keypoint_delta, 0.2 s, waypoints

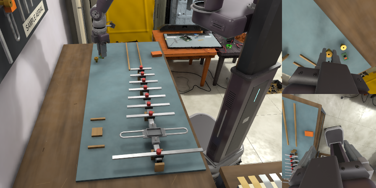R 239 407 1278, 0 100 0, 85 0 53, 94. L -198 583 1068, 0 100 0, -64 0 76, 21. Base. Camera 667, 1 63 78, 100 -2 0

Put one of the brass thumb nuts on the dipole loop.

R500501500499500501499500501 L549490391509500472495500524 B500500500
